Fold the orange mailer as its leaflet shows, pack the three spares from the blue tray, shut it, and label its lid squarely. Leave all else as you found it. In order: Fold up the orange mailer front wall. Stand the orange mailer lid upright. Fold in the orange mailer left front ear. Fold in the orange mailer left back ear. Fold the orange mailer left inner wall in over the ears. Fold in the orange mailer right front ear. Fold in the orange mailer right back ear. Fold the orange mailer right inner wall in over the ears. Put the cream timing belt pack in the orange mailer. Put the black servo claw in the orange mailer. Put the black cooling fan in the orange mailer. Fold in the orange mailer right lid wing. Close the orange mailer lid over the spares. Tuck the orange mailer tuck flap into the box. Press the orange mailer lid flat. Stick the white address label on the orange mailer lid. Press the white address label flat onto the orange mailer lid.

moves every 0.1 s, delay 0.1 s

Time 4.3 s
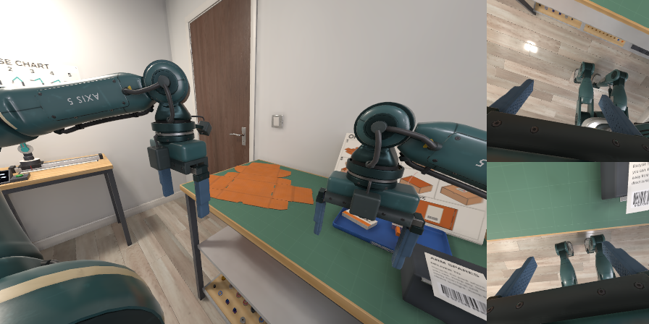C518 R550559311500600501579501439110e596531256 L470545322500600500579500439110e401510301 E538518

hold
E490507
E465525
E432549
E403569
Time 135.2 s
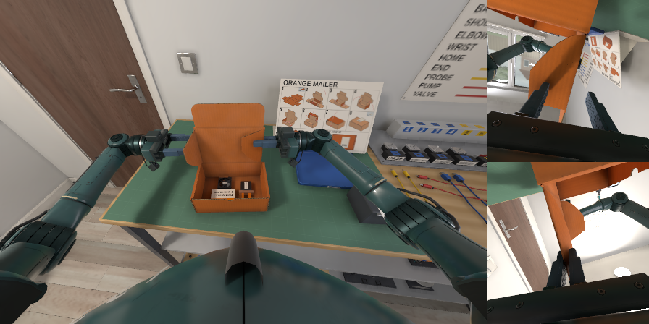C545 R508582357400500497503499400007e592584289 L460582354600499501499500600062e400587278 E500545

R499500497503501500500 L515500496503500500500
R499500495506501500500 L505501494507500500500
R499501491512501500500e507503493 L501502491512500501500
R499502487517501500500e508505490 L500503487516500501500
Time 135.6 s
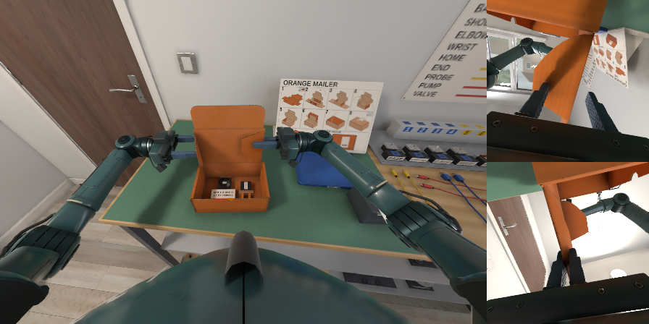C545 R508582355400500497503506400007e593585288 L465582351600499501499492600062e401590277 E500545

R499504483521500500500e508508487 L500505483520500500500
R499506481524500501500 L500507482524500500500
R499508480526500501500 L501510481526500500500
R499510480527500501500 L501512482526500500500
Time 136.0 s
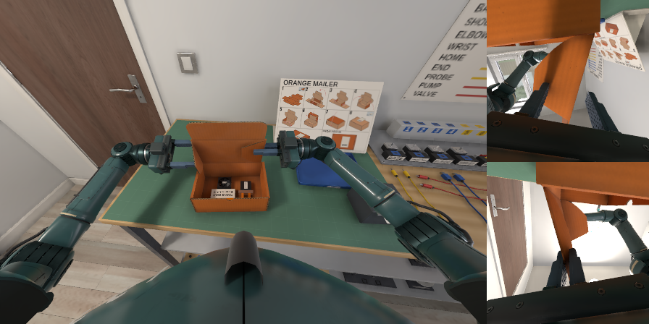C545 R508583348400500498502538407007e597587283 L465584344600500501499460592062e400593270 E500545

R499512482526500501500 L501513483525500500500
R499512485524500501500 L501512486523500500500
R499510489519500501500 L501510490518500500500e501505490
R499508492513500501500 L500507493512500500500
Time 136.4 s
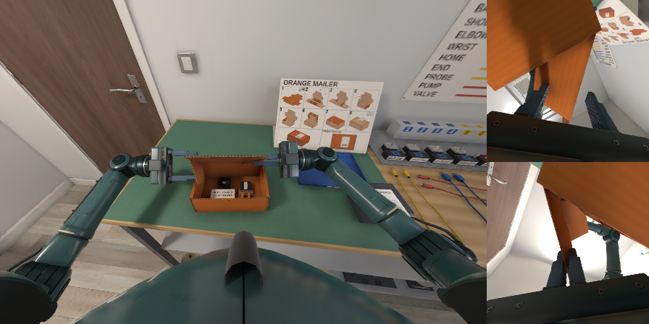C545 R508588341400500498502569427007e598593275 L465590337600500502499430572062e400598262 E500545

R499505496507500500500 L492501496506500500500
L485494498
L481491499
L482492498
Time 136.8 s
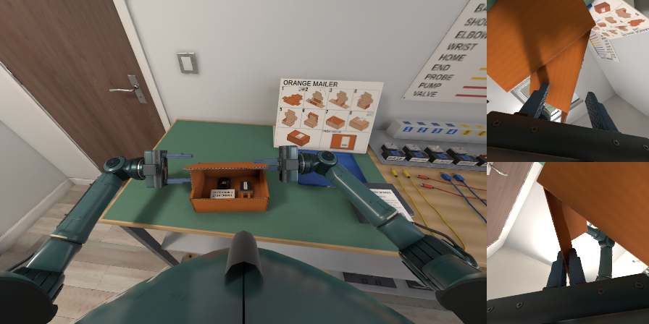C545 R508590339400501498502575434007e597594273 L461589335600500502499424565062e399598260 E500545

L489496499
L496499500
hold
hold
L504490499494498509460
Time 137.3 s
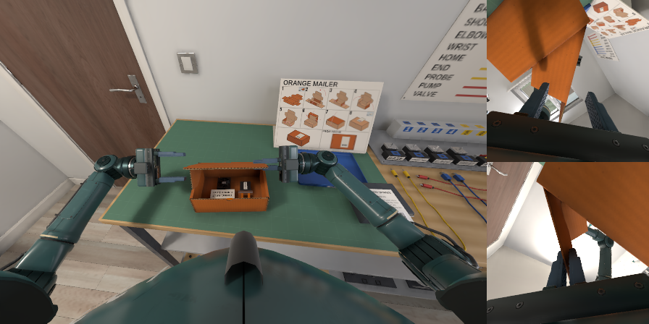C545 R508590339400501498502575434007e597594273 L457588335600500502499425566062e396596259 E500545

L508480498487495519460
L509476497483494524460
L509475496482493525460
R500500500 L509474495481493526460
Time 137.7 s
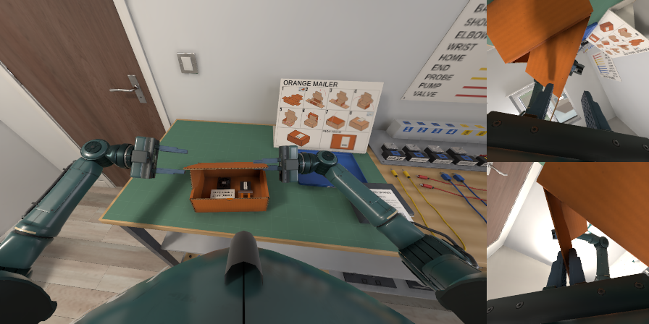C545 R508590339400501498502575434007e597594273 L460581334597524505511438577043e388587261 E500545

L512474494482493525466
L524479492485494520500
L538485489489496514500
L547492488495498507500
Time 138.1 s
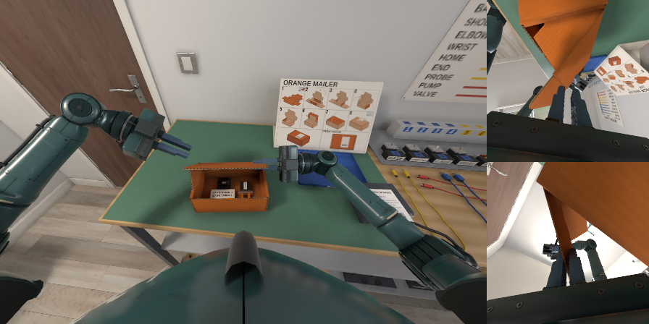C545 R508590339400501498502575434006e597594273 L467570331581558504520466592007e384572273 E500545

L551497488
L551499487
L549499487
L538501489
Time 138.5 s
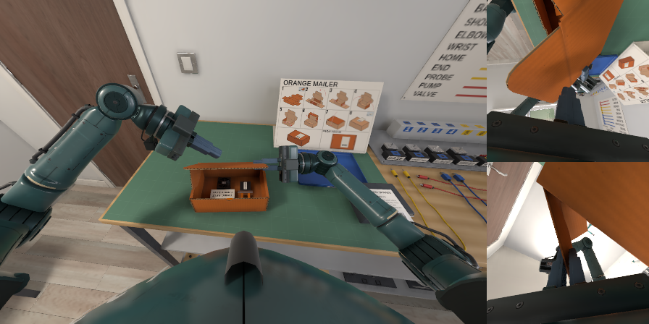C545 R508590339400501498502575434006e597594273 L488568326577564502521471594000e394573286 E500545

L525504490502499499500
L513509489506498499500
L505514487508497499500
L501518487511497500500
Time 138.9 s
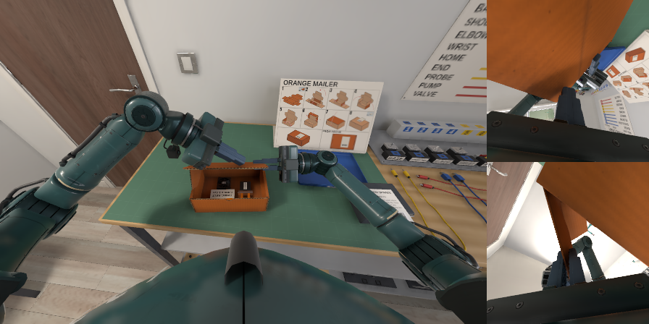C545 R508590339400501498502575434006e597594273 L500570321578563506519467592000e400575289 E500545

L500520488513497500500
L500523492514497500500
L499525496514497501500
L499525500517500502500
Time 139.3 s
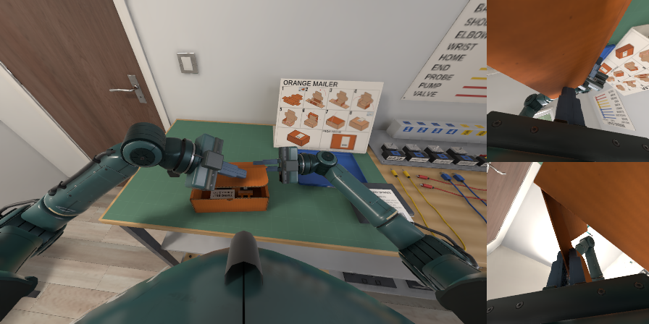C545 R508591339400502497503576435007e597594273 L501577317578560521514452586000e396580281 E500545

L499526504520504503500
L499525509523507505500
R500497501498501502500 L499523513525508506500
L498519517526507506500
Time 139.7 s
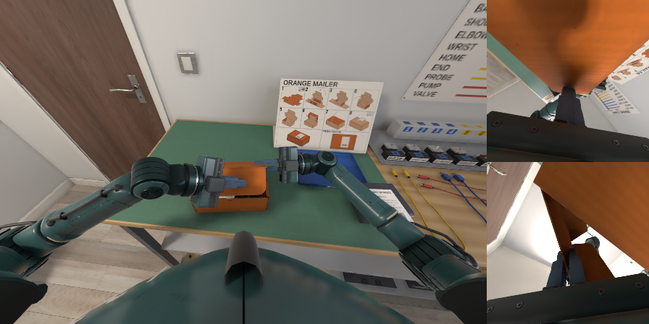C545 R508591339400501498503575434007e597594273 L501587318577552537518426565000e393585273 E500545

R499499498500499501500 L497516518525506506500
R500501498504498501500 L498513512517504504500
R500504497507498501500 L499513503507501503500
R500506496509498501500 L498513498502499502500
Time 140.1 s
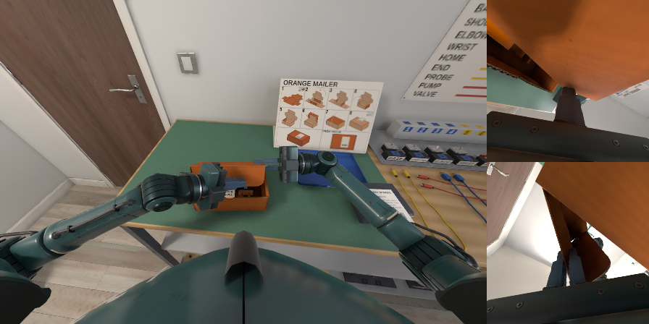C545 R508591340400501498502577436006e597595273 L501593324578542546528410534000e391586268 E500545

R500507495511499501500 L499513496501499501500
R500507495510499501500 L499511497e498501495
R500507495509499501500 L499509497e498500497
R500507495509499501500 L499507496e499502496
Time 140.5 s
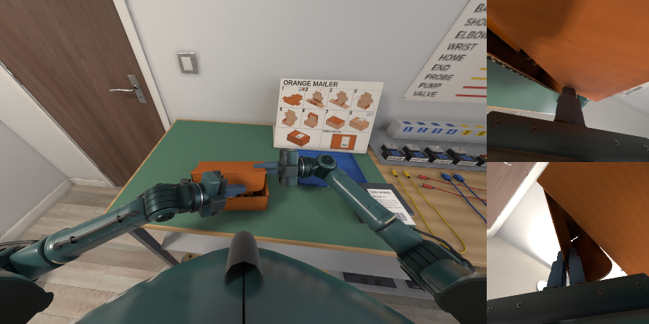C545 R509593338400501498502585447006e596596271 L501597322578541547529410532000e391588265 E500545

R500507495510499501500 L499505495e499502495
R499508495509499501500 L499503496499500500500e500501496
R499507496508499500500 L499501496497499500500
hold
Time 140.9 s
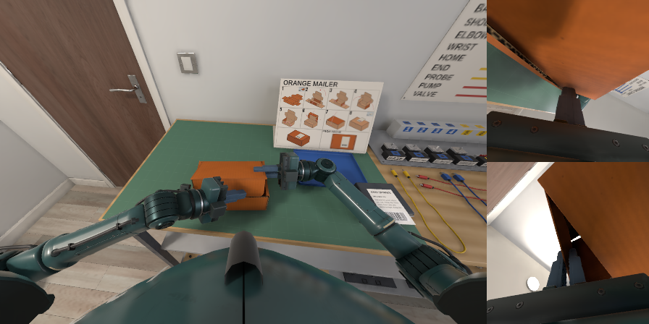C545 R509596337400500498501591460007e595598269 L501600319578542546529410533000e390589263 E500545

R500502499 L499501500
hold
hold
hold
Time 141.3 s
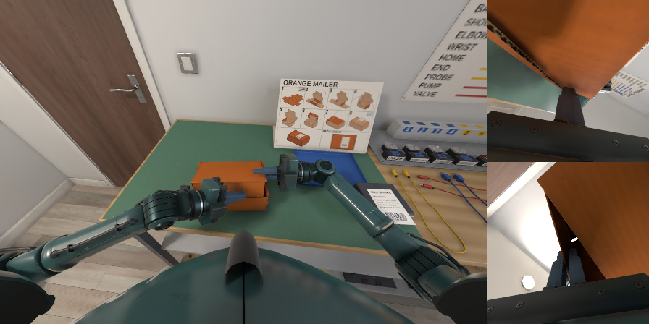C545 R508597336400501497502593463006e595599269 L501600318577543546529411535000e390589263 E500545

L490493497497500499500
L480485494494499499500
L479476497
L484471503
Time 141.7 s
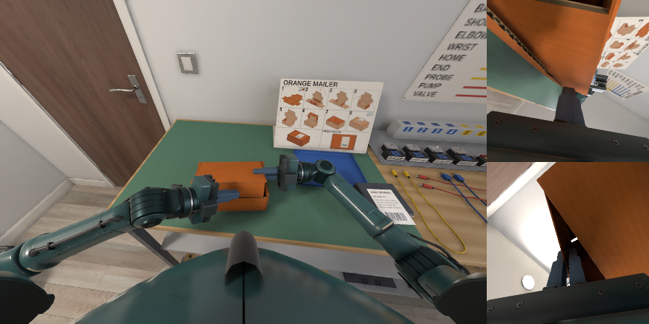C545 R508597336400501497502593463006e595599269 L496597317577545545528412539000e386584262 E500545

L489476507500503502500
L493485511500506506500
L496495518500511513500
L499502522501515517500
